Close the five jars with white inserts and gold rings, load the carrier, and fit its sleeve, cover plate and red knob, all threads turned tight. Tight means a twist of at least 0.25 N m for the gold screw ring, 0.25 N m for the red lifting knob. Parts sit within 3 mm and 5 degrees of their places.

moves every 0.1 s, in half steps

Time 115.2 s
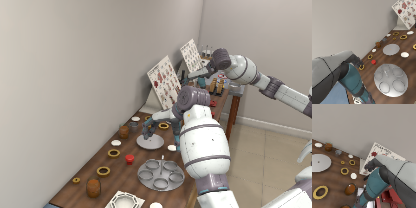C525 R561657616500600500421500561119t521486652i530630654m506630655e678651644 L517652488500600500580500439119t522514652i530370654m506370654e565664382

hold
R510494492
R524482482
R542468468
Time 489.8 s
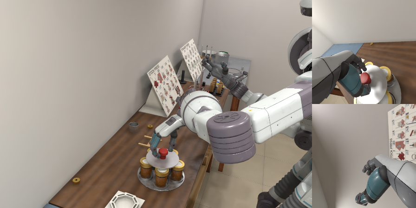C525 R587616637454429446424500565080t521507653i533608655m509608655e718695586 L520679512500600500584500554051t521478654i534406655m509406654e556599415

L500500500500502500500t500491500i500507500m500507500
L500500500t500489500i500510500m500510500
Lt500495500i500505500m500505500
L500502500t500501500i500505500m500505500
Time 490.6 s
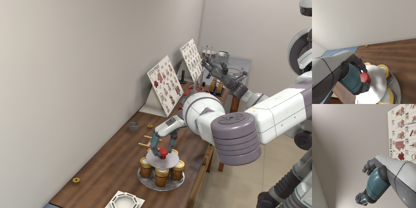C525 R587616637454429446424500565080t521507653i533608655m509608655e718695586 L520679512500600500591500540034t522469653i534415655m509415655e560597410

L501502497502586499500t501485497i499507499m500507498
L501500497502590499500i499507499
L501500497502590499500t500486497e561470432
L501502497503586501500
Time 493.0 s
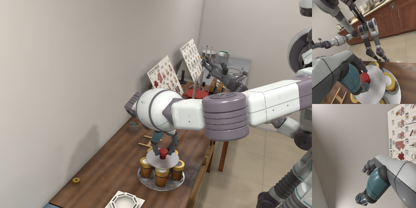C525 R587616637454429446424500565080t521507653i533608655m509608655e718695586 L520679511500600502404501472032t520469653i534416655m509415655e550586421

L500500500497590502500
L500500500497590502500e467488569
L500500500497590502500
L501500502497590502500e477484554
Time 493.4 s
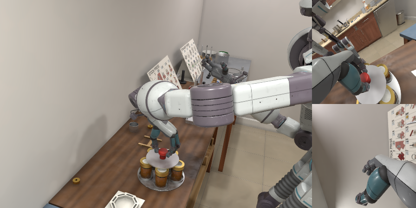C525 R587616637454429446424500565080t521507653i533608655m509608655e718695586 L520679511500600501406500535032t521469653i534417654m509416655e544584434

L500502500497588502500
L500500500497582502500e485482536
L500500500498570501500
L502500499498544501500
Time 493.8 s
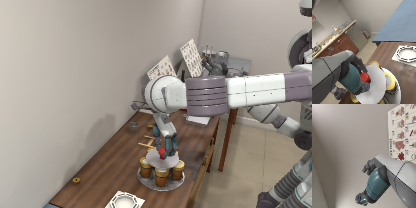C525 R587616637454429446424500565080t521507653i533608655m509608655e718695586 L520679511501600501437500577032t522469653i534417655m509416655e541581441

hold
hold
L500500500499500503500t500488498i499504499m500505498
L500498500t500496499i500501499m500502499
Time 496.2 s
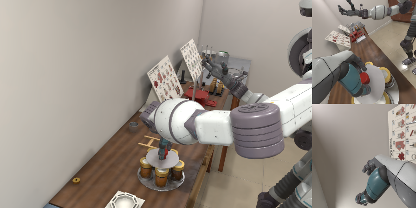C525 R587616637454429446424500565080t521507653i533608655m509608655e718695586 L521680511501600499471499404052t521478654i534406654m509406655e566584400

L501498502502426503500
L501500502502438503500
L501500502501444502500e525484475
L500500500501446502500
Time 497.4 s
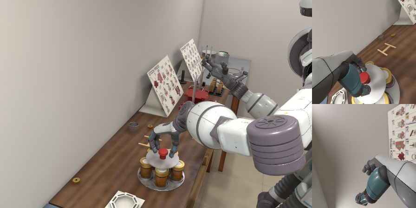C525 R587616637454429446424500565080t521507653i533608655m509608655e718695586 L521679511501600501589500453052t521478654i534406654m509406655e575588392

L498500501498416501500e456522545
L499500503498412501500
L500500504497412502500
L502502503496412500500e436530579
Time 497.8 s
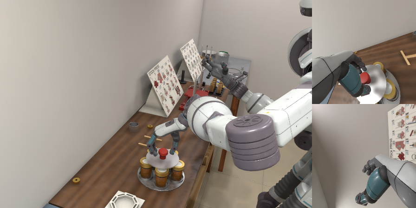C525 R587616637454429446424500565080t521507653i533608655m509608655e718695586 L521679512500600502599499514052t521478654i534406654m509406655e565593402

L501500502496418500500
L500498500496428500500
L500500500496454500500e467514548
hold
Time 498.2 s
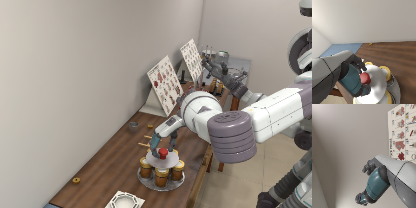C525 R587616637454429446424500565080t521507653i533608655m509608655e718695586 L520679512500600501584500554052t521478654i534406654m509406655e556598414

hold
hold
Lt500494500i500503500m500503500
L501502502t500491500i500506500m500507500
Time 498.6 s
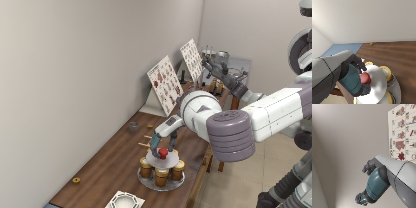C525 R587616637454429446424500565080t521507653i533608655m509608655e718695586 L520679512500600500584500554047t521475654i534408654m509408655e556598415

Lt500488500i500509500m500510500
L500500500500502500500t500489500i500511500m500511500
L500504500t500500499i500510500m500505500
L500508500500506500500t500494498i499502499m500503498
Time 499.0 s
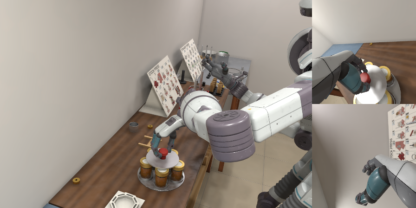C525 R587616637454429446424500565080t521507653i533608655m509608655e718695586 L520679512500600500585500553034t521470654i534416655m509415655e556598415

L500508500500528500500t502479494i498506498m500508496
L503506501499552498500t503466490i498512496m500513495
L502506499502570499500t504463488i498515496m499516495e543474437
L501506497502578499500m499516494
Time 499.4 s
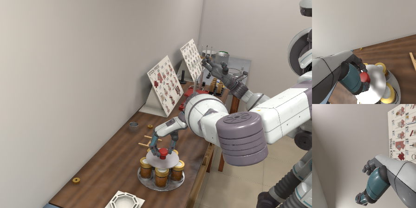C525 R588616637454429446424500565080t521507653i533608655m509608655e718695586 L521680512500600500598500517031t521467653i534416654m508415654e561595408

L501506497502582499500t504465488
L501506497502582499500
L501506497502582499500t503466488e551474444
L501506497502582499500
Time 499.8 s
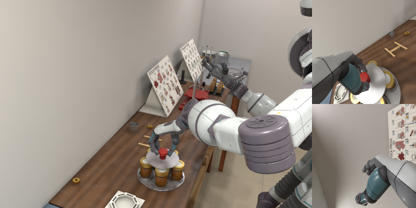C525 R588616637454429446424500565080t521507653i533608655m509608655e718695586 L521680512500600499592500460031t522467653i533416654m508415654e571590395

L501506497502578499500
L502506499503572498500
L502506499503566496500e509478491
L502506499501558497500
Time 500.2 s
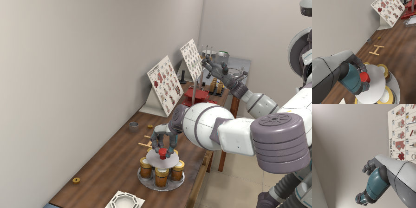C525 R587616637454429446424500565080t521507653i533608655m509608655e718695586 L521680511500600500562500421031t521467653i533416654m508415654e576586390

L500506500501554497500e489476509
L502506499501552497500
L502506499500550500500
L503506501500550500500e482492517
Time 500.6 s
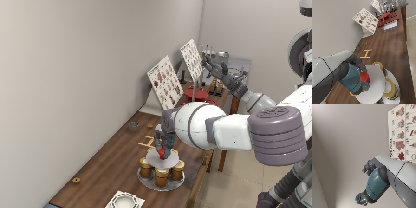C525 R587616637454429446424500565080t521507653i533608655m509608655e718695586 L521680511499600500530500405031t521467653i533416654m508415654e574582392

L503506501499554498500e474490523
L501506502499558498500
L501504502501558497500
L503504501501554497500
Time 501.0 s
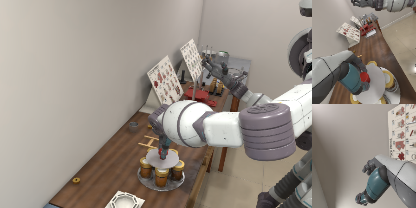C525 R587616637454429446424500565080t521507653i533608655m509608655e718696586 L520680511499600501491501400031t521467653i533416654m508415654e570582396

L503504501499550498500e470506533
L504504503499552498500
L504504503499554498500
L503504501499556498500
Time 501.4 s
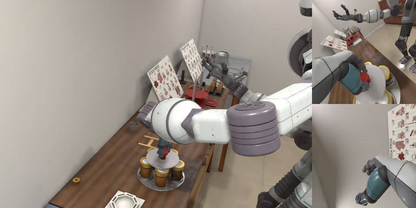C525 R587616637454429446424500565080t521507653i533608655m509608655e718695586 L520680511500600501455500410031t521467653i533416654m508415654e564584402

L503504501499556498500e463506545
L503504501499558498500
L504504503499558498500
L504504503498556501500e465502549
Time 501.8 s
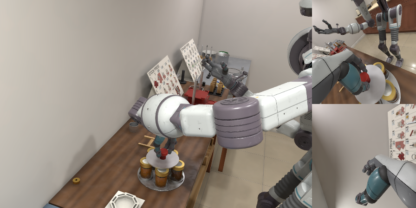C525 R587616637454429446424500565080t521507653i533608655m509608655e718695586 L520680511500600501424500435031t522467653i533416654m508416654e557585411

L505504502498556501500
L504504500499556498500
L503504501499558498500e469500551
L504504500497558499500
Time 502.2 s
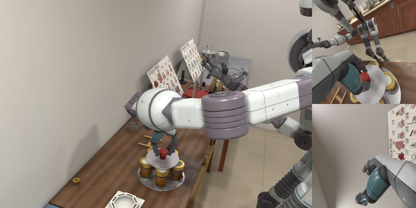C525 R587616637454429446424500565080t521507653i533608655m509608655e718695586 L520680511500600501407500464031t523468653i533416654m508416654e551585420

L504504500497554499500t500466488i498516495m501515495
L503504498499540498500
L503504498499528498500
L503504498497522499500t497465488m500513495
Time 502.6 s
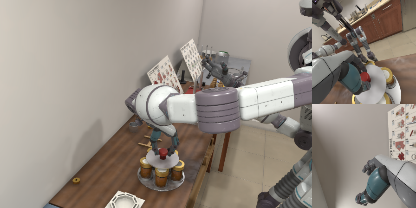C525 R587616637454429446424500565080t521507653i533608655m509608655e718695586 L520680511500600501400500494031t525468653i533415654m508417654e547585427

L501500497500496500500
hold
L501500497t496466488i499517495
hold
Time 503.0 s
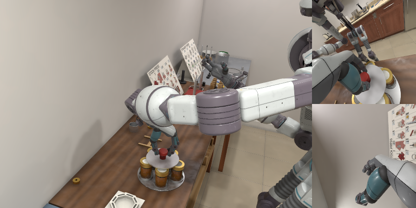C525 R587616637454429446424500565080t521507653i533608655m509608655e718695586 L520680511500600501401500489031t523467653i533416654m508416654e548586426

hold
L502502499500514500500
L502504499500526500500
L503504498500530500500e488494523
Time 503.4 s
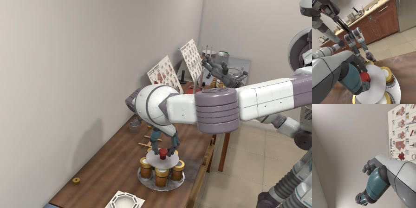C525 R587616637454429446424500565080t521507653i533608655m509608655e718695586 L520680511500600501400500500031t524467653i534416654m508417654e547586427

L503504498500528500500
L503504498499520498500t495466488m501514495
hold
hold
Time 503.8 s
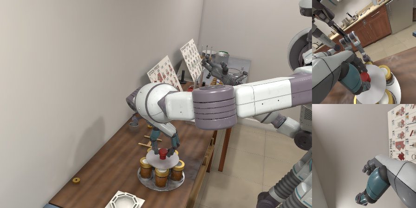C525 R587616637454429446424500565080t521507653i533608655m509608655e718695586 L520680511500600501400500509031t525468653i534416654m508417654e545585430

L503498498500492500500t495474492i498512497m501510497
L503492498500482500500t498491498i499504499m500504499
L503492498500486500500t501500500i500499500m499500500
L503492498t501500500
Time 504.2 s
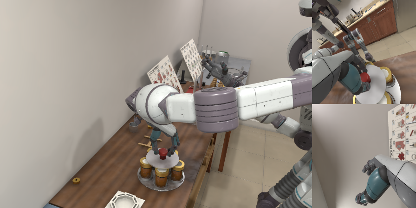C525 R587616637454429446424500565080t521507653i533608655m509608655e718695586 L520679511500600501400500500034t524470654i534415654m507416655e547585428

Lt501500499i500498500m500499499
L502494499500500500500
L502474495500496500500t500502500i500497500m501497500
L503448485500486500500t499506500i500493500m501493500e514476472
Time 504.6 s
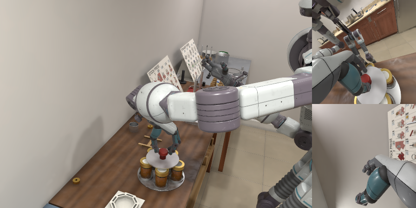C525 R587616637454429446424500565080t521507653i533608655m509608655e718695586 L520675510500600501400500498038t525471653i534413654m508414654e547584426

L511436457500460500500t498510500i500490500m501490500e540470428
L520438429500436500500t498511500i500489500m501489500e569474389
L524444411501422497500t498507500e595484365
L525442409502418499500i500498500e609486367
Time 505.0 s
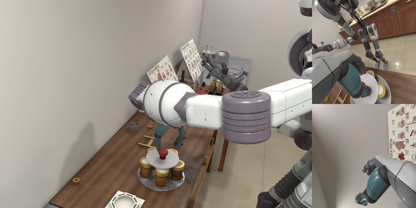C525 R587616637454429446424500565080t521507653i533608655m509608655e718695586 L523664499499600500408499461059t523482653i534402654m509403654e560579407

L526446410501416497500e621492371
L523448414501416497500t499500500e632498379
L523450414502418499500e639502391
L522450417500424500500
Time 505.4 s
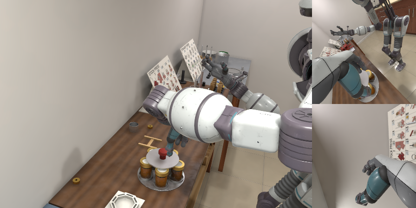C525 R587616637454429446424500565080t521507653i533608655m509608655e718695586 L529651478499600500452500412060t521483653i534402654m509402654e587578382

L520460432500438500500
L514472451502454499500
L505486477502476499500
L501496493
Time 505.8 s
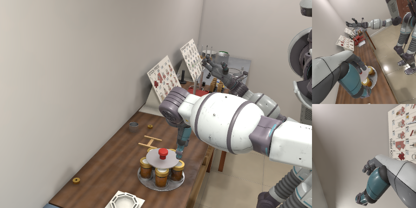C525 R588616637454429446424500565080t521507653i533608655m509608655e718695586 L532646470500600500479500402060t521483653i534402654m509402654e606580372

hold
hold
hold
hold
